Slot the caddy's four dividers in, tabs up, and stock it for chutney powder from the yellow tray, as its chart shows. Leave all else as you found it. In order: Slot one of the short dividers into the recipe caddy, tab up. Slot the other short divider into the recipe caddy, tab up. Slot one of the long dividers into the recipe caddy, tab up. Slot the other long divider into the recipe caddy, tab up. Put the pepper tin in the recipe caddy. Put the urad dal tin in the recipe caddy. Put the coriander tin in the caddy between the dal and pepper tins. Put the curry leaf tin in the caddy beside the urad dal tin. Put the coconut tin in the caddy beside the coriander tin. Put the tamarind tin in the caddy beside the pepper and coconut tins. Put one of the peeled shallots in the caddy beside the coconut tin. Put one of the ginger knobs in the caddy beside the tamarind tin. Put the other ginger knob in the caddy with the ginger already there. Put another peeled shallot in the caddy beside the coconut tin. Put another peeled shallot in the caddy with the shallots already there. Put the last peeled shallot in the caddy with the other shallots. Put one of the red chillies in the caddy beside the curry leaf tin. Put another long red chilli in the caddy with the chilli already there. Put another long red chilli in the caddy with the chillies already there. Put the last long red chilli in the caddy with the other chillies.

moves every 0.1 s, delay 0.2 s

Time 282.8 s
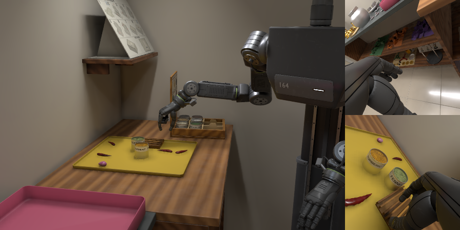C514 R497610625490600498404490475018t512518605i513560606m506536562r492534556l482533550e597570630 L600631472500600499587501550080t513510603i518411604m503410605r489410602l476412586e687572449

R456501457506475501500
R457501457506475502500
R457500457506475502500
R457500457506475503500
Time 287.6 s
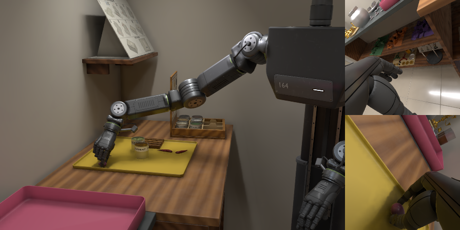C514 R441627571475597505480500402011t512522605i513553607m506537562r492534556l482533550e525567602 L600631472500600500587500550080t513510603i518411604m503410605r489410602l476412586e687572449

R501496501t501511497i501490497
R501486500t501510498m500500497r500500498l500500498
R502475501r500500498
R509462507500503500500
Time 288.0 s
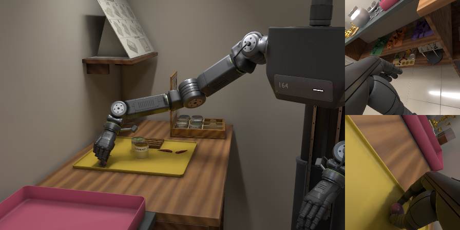C514 R441626572475597505480500402010t513522605i513552606m506537559r492534553l482533548e525567602 L600631472500600500587500550080t513510603i518411604m503410605r489410602l476412586e687572449

R519455514500506500500m500500498r500500498l500501498
R535462525500511500500
R548475533500515500500
R557486539500518500500e559492558
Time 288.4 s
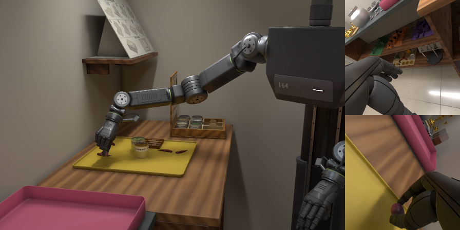C514 R444616574475597506476500403010t513522605i513552606m506537557r492534551l482533546e528565609 L600631472500600500587500550080t513510603i518411604m503410605r489410602l476412586e687572449

R561492541499520500500m500500499r500501499l500501499
R562494544500520500500
R562495546500521500500
R562495548501521500500
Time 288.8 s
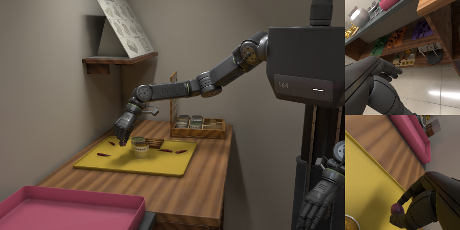C514 R461611586476597510459500409010t513522605i513552606m506537556r492534549l482534544e544562627 L600631472500600500587500550080t513510603i518411604m503410605r489410602l476412586e687572449

R562495549501522500500
R563496549501522499500
R563496549501522499500e581508498
R562496548500521499500e580514486
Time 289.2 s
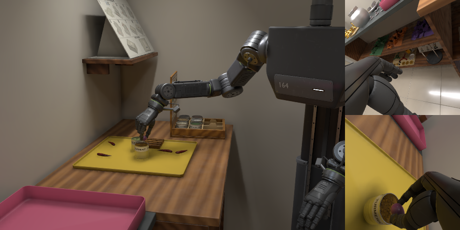C514 R480610600479597515440499420010t513522605i513552606m506537555r492535549l482535544e568564636 L600631472500600500587500550080t513510603i518411604m503410605r489410602l476412586e687572449

R562497547500521500500e579519473
R562497547501521500500e575521464
R563498547501522499500e570516460
R562499548501522499500e564506463
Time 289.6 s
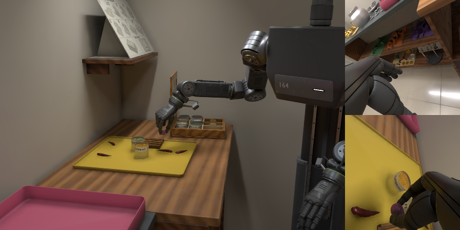C514 R498609614483597519424499435010t513522605i513552606m506537555r492535549l482535544e592567633 L600631472500600499587500550080t513510603i518411604m503410605r489410602l476412586e687572449

R561500550501522499500e558496469
R559501552501521499500e552489474
R556501554500521499500e546484480
R553501556500520499500e541471491
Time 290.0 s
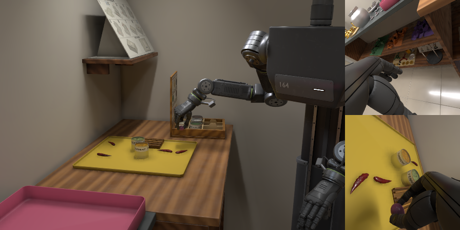C514 R517608629488597523411499455010t513522605i513552606m506537555r492535549l482535544e613570622 L600631472500600500587500550080t513510603i518411604m503410605r489410602l476412586e687572449

R549502559500520499500e536458503
R546502562501520500500e528455509
R543503564501519500500e520466506
R540504566501519500500e511481502
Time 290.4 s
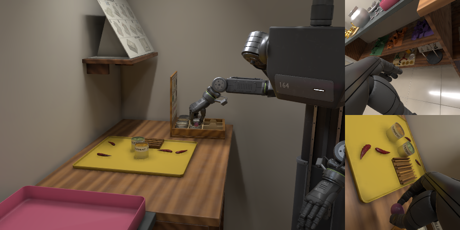C514 R534609646493597524403500475010t513522605i513552606m506537555r492535549l482535544e626563618 L600631472500600500587501550080t513510603i518411604m503410605r489410602l476412586e687572449

R538504567501518500500e505491501
R536504566501518500500e500496503
R535504565501518499500e496500505
R531503557501516499500e492509502
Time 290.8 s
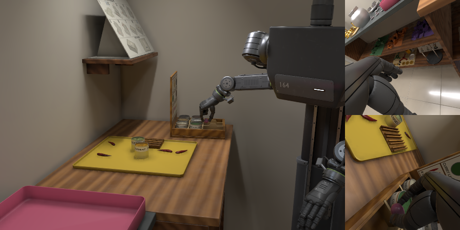C514 R547610667498597525400500494010t513522605i513552606m506537555r492535549l482535544e631554620 L600631472500600500587501550080t513510603i518411604m503410605r489410602l476412586e687572449

R525503547500513500500e489517499
R516503530500508500500e491515498
Re494511498
R503501505
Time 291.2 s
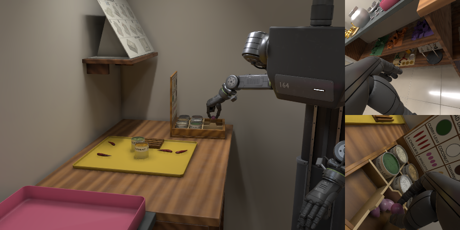C514 R557611684502597525401500511010t513522605i513552606m506537555r492535549l482535544e630555621 L600631472500600499587501550080t513510603i518411604m503410605r489410602l476412586e687572449

hold
hold
hold
hold
hold
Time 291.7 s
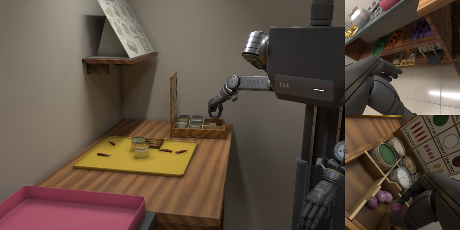C514 R558611687503597525401500513010t513522605i513552606m506537555r492535549l482535544e628558620 L600631472500600499587501550080t513510603i518411604m503410605r489410602l476412586e687572449

R498500499
R497501499
hold
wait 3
R500511499e495512495
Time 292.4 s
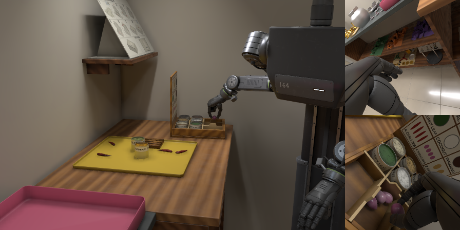C514 R558612687503597525401500513010t513522605i513552606m506537555r492535549l482535544e628558620 L600631472500600499587501550080t513510603i518411604m503410605r489410602l476412586e687572449

R500522499e490522491
R500527499e488526489
R499524500500501500500e488523490
R499520500e490518492
R500516499e491515493
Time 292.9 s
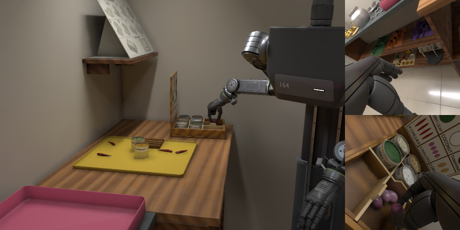C514 R558616687503597525401500513010t513522605i513552606m506537555r492535549l482535544e626563618 L600631472500600499587501550080t513510603i518411604m503410605r489410602l476412586e687572449

R500511499e494511495
hold
hold
hold
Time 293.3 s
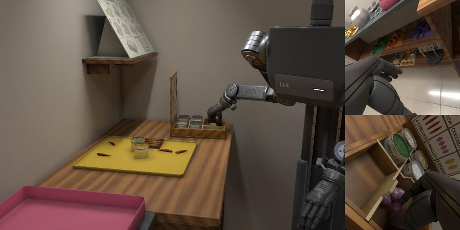C514 R558622687503597525401500514010t513522605i513552606m506537555r492535549l482535544e623568616 L600631472500600499587501550080t513510603i518411604m503410605r489410602l476412586e687572449

hold
R500499500t501508498i501493498r500501500
Rt500503500i500498500r500501500
R500498500t500499500i500501500r500499500
R500497500t500498500i500501500r500499500
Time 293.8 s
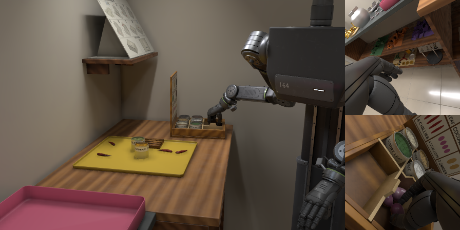C514 R558623687503597525401500514010t513522605i513552606m506537555r492535549l482535544e622569616 L600631472500600499587501550080t513510603i518411604m503410605r489410602l476412586e687572449

R499491499t500498500i500501500
R499483499t500498500i500502500
R499474499t500495499i500507499m500500501r500500501l500500501e504496500
R500467500t500497499m500500502r500500502l501498502e501499499
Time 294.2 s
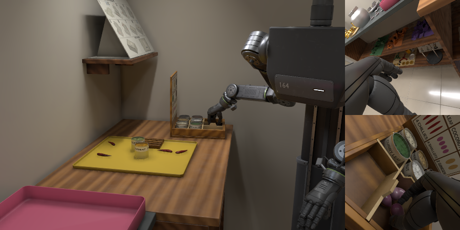C514 R558621687503597525401500514013t512520605i513554606m506537555r492534549l482535544e623569616 L600631472500600499587501550080t513510603i518411604m503410605r489410602l476412586e687572449

R500461500t500500499l500499502e498504497
R500459500i500501500m499500505r500501503e495507497
R500468499m499500505r500500503l500499502e495506498
Rr500500503l501499503
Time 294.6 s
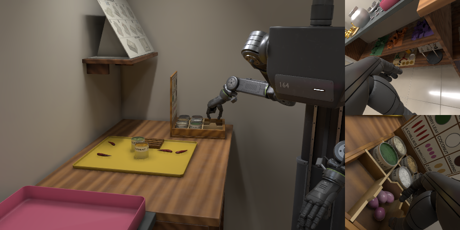C514 R558611687503597525401500514019t512517604i513561605m506537557r492534551l482533546e623568616 L600631472500600499587501550080t513510603i518411604m503410605r489410602l476412586e687572449

hold
Rm500500501r500500502
Rl500500501
Rl500500501
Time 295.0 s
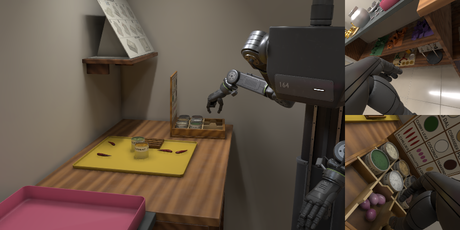C514 R558605687503597525401500514018t513518604i513560605m505537561r492534554l482532549e622569615 L600631472500600499587501550080t513510603i518411604m503410605r489410602l476412586e687572449

hold
Rt500497501i500504501
Rt500488502i499513501
Rt500479501i500523500
Rt500476499i500523498
Rt501482497i501516497
Rt500490498
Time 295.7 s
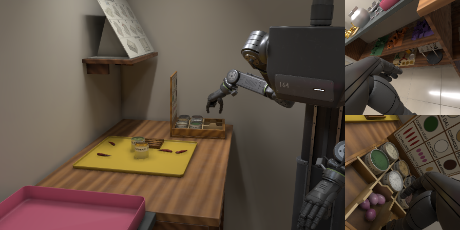C514 R558605687503597525401500514035t512508606i512573607m505537562r492534555l482532550e622569615 L600631472500600499587501550080t513510603i518411604m503410605r489410602l476412586e687572449

hold
hold
R493502487498503500500t500503501i500497501e494513491
R485504473496507501500t500508501i499492501e495518484
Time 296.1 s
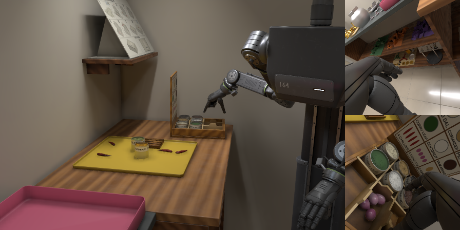C514 R558605687503597525401500514060t513490603i513589604m505537562r492534555l482532550e622569615 L600631472500600499587501550080t513510603i518411604m503410605r489410602l476412586e687572449

R477506456493512501500t500511497i499489497
R472508445491515502500t500513490i500488491
R469508439490516503500t500511487i500488486
R467509436490517504500t501509489i501490490
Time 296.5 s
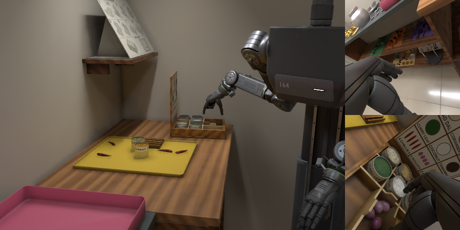C514 R554606680504597522402500519049t512497604i512580605m505537562r492534555l482532550e621574612 L600631472500600499587501550080t513510603i518411604m503410605r489410602l476412586e687572449

R467509436490517505500t501511494i501490495e491523467
R466509436490517505500t501511498i501490499e497515473
R467509436489517506500t501507499i501495500e502507480
R467509435490517506500t500502500i500496500e505502486
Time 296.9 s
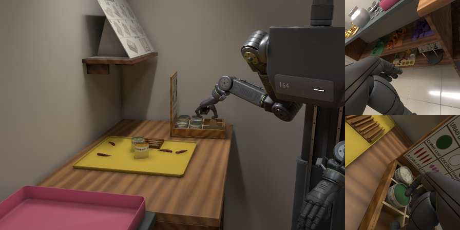C514 R545609661504599511407499537028t513511591i513566592m505537562r492534555l482532550e619581602 L600631472500600499587501550080t513510603i518411604m503410605r489410602l476412586e687572449

R468510435490517507500i500498500e504502488
R468510435490517507500e501504490
R468510436490517508500t500502500e497506490
R469509437491516508500t500502499i500497499e494507491
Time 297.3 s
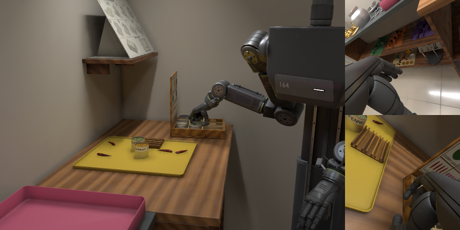C514 R534612641499600501415499553018t514517591i514559592m505537562r492534555l482532550e620583596 L600631472500600499587501550080t513510603i518411604m503410605r489410602l476412586e687572449

R473508444492514507500t501504499i501496499m500500498r500500498l500501498e493506494
R478506454494512506500t500501500i500499500m500500501r500499500l500501500e493504499
R485504470496508504500t501501500i500502500m500500501l500500501e495502501
Re497501502
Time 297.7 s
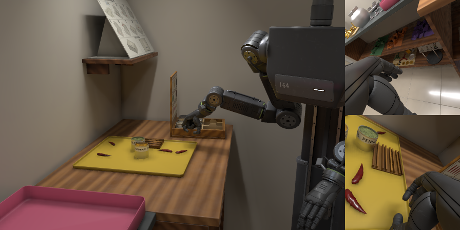C514 R524615621490599493426498567015t514519590i514557591m505537562r492534555l482533549e618585593 L600631472500600500587500550080t513510603i518411604m503410605r489410602l476412586e687572449

hold
hold
hold
hold
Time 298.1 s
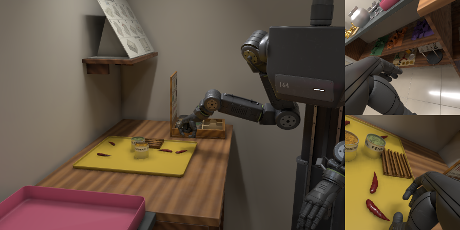C514 R520616613486599490431498573014t515521590i514558591m505536562r492533555l482533550e617586593 L600631472500600500587500550080t513510603i518411604m503410605r489410602l476412586e687572449

hold
hold
R501500501
R501500502
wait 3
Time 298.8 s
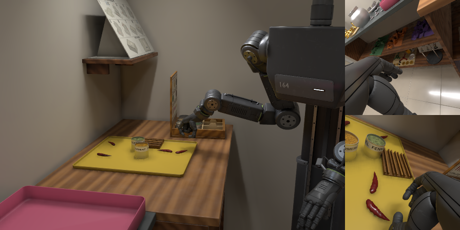C514 R520616614486599490431498572014t515521590i514559591m505537562r492533555l482533550e617586593 L600631472500600500587500550080t513510603i518411604m503410605r489410602l476412586e687572449

hold
R491506492e494502506
R483513485e488503513
R481525483e487500520
R485533486e490497522
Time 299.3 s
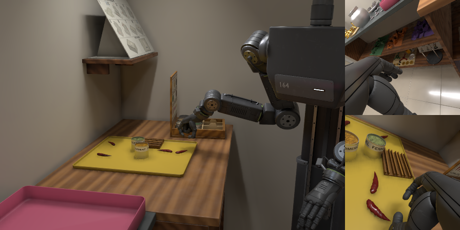C514 R519617613486599490431498572014t515521590i514559591m505537562r492533555l482533550e617586594 L600631472500600500587501550080t513510603i518411604m503410605r489410602l476412586e687572449

R491533491e494495519
R496527495500500501500e497495515
R499521498e499496512
R500516500e499496510
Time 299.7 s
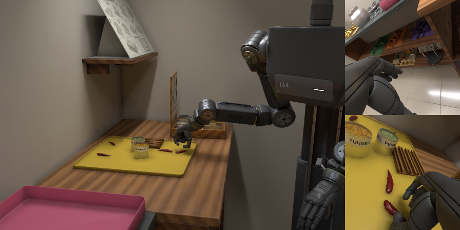C514 R515626609486599490431498573014t515521590i514559591m505537562r492533555l482533550e613586600 L600631472500600500587500550080t513510603i518411604m503410605r489410602l476412586e687572449

R500510500
R500506500
hold
hold
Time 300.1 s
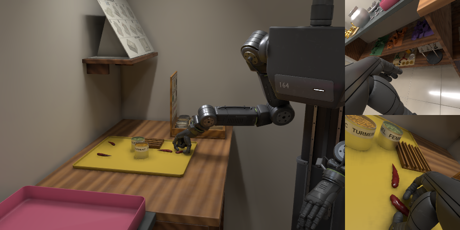C514 R514631608486598490431497573014t515521590i514559591m505537562r492533555l482533550e612584603 L600631472500600500587500550080t513510603i518411604m503410605r489410602l476412586e687572449

hold
Rt500505500i500496500
hold
Ri500496500
Ri501495500
hold
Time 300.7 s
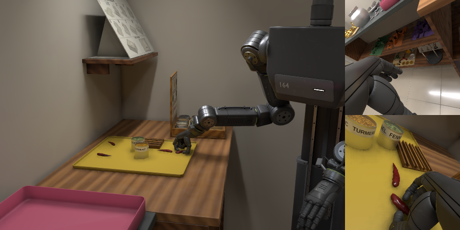C514 R515631608486598490431497573010t515524590i514556591m505536562r492533555l482533550e612584603 L600631472500600500587500550080t513510603i518411604m503410605r489410602l476412586e687572449

Rt500501500i501495500
Rt500502500i500495500
Rt500499500i500499500
Rt500502499i500498498m500500498r500501498l500500498
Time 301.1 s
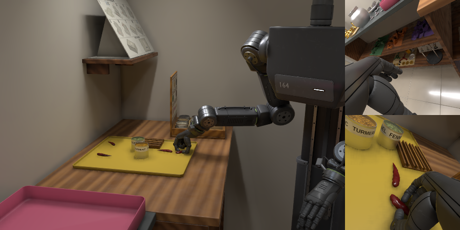C514 R515631608486598490431497573006t515526590i515552592m505536562r492533555l482533550e613584603 L600631472500600500587500550080t513510603i518411604m503410605r489410602l476412586e687572449

R500501500m500500497r500500497
Rt500505498i500496498l501500498
R500501500m500500497r500500498l501500498
Ri500497500m500500497r500500498
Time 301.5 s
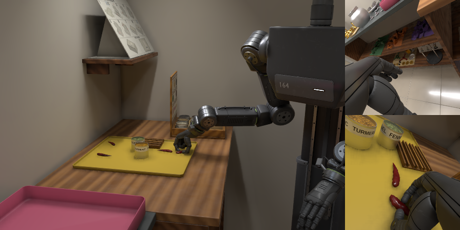C514 R515631608486598490431497573005t515526590i515550591m505537561r492534554l482533549e613584603 L600631472500600500587500550080t513510603i518411604m503410605r489410602l476412586e687572449

Rr500500498l500500498
Rm500500497r500500498l500500498
Ri501496499
Rm500500498r500501498l500501498
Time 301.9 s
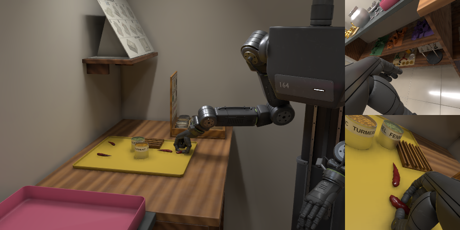C514 R515631608486598490431497573004t514527590i515549591m505537557r492533551l483533547e613584603 L600631472500600500587501550080t513510603i518411604m503410605r489410602l476412586e687572449

hold
hold
hold
Rt501504499i500497499m500501499r499501499l500501499
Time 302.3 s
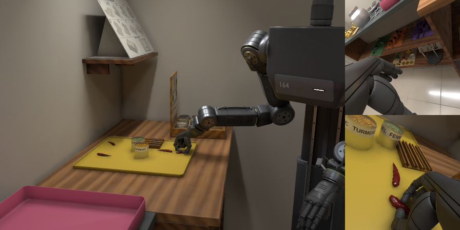C514 R515631608486598490431497573004t514527590i516549591m505537555r492534549l482534544e613584603 L600631472500600500587500550080t513510603i518411604m503410605r489410602l476412586e687572449

hold
hold
R503499507500497500500e503490516
R507495514501492500500e507478532
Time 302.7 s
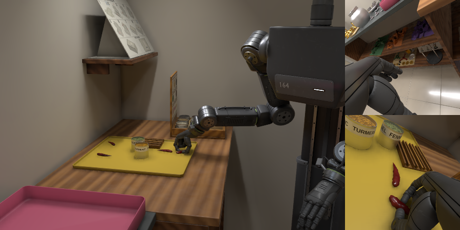C514 R515631608486598490431497573004t515527590i515549591m505537554r492535548l482534544e613584603 L600631472500600500587501550080t513510603i518411604m503410605r489410602l476412586e687572449

R513490524503487500500e514464544
R518486531504482501500e519453547
R522483537504479501500e522443548
R525482540505477502500
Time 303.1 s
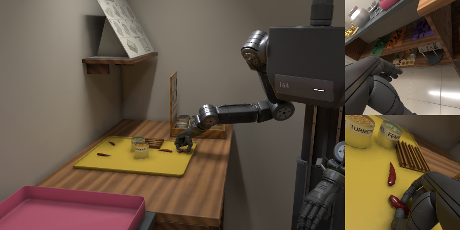C514 R516630612486599491427496568004t515527590i515549591m505538554r491535548l482535543e614579610 L600631472500600500587500550080t513510603i518411604m503410605r489410602l476412586e687572449

R526482541505476502500e523442532
R526482542505476502500e526460510
R526483543505476502500e527478493
R525484543505476503500e525490485
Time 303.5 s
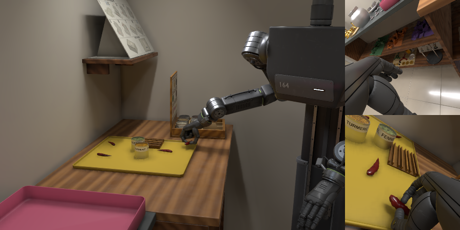C514 R524625623487599492413492549004t515527590i515549591m505538554r491535548l482535543e621562624 L600631472500600500587501550080t513510603i518411604m503410605r489410602l476412586e687572449

R525485544505476504500e519495485
R525486544504476505500e513497489
R525488544504475505500e506498495
R525490543504475506500e501500499
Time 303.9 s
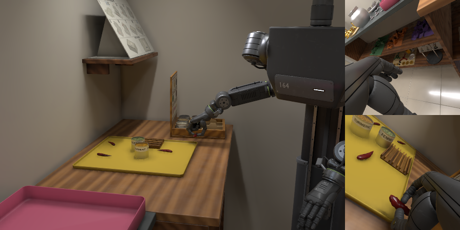C514 R532621637488599494404489524004t515527590i515549591m505538554r491535548l482535543e629556621 L600631472500600500587501550080t513510603i518411604m503410605r489410602l476412586e687572449

R525491543504475506500e495506501
R525492543503475506500e489515500
R524492542503475506500e482521502
R524494540503476506500e478518507
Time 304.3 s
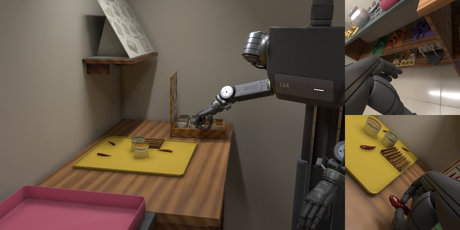C514 R540618651485599494401485498004t515527590i515549591m505538554r491535548l482535543e630556620 L600631472500600500587501550080t513510603i518411604m503410605r489410602l476412586e687572449

R521495535502479506500
R517496529502482504500
R511497519501488503500
Rt500505498
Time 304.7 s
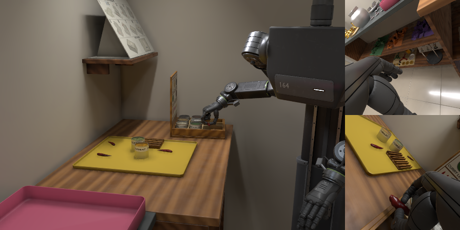C514 R548616663480598492406479473004t515527590i515549591m505538554r491535548l482535543e624561622 L600631472500600500587501550080t513510603i518411604m503410605r489410602l476412586e687572449

hold
hold
hold
hold
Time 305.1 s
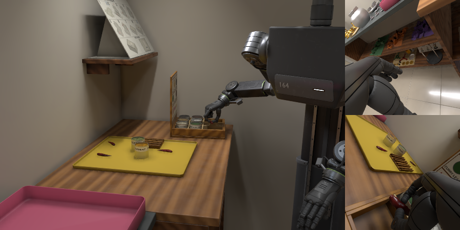C514 R551615668478597491410476463004t515527590i515549591m505538554r491535548l482535543e621561625 L600631472500600499587501550080t513510603i518411604m503410605r489410602l476412586e687572449

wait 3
R499499498
hold
hold
R500500499
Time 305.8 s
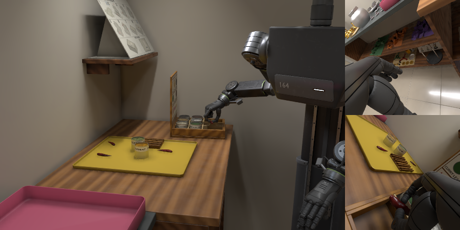C514 R551615668478597491410476463004t514527590i515549591m505538554r491535548l482535543e621561625 L600631472500600499587501550080t513510603i518411604m503410605r489410602l476412586e687572449

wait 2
R500512500
R500524500
R500528500
R499526500
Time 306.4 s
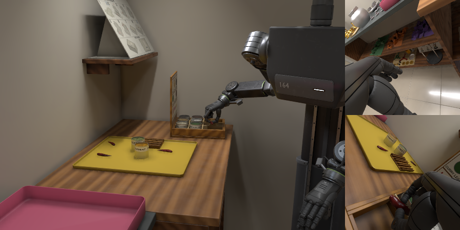C514 R551616668478597491410476463004t514527590i515549591m505538554r491535548l482535543e621561625 L600631472500600499587501550080t513510603i518411604m503410605r489410602l476412586e687572449

R499520500
R499516499
R500511499
hold
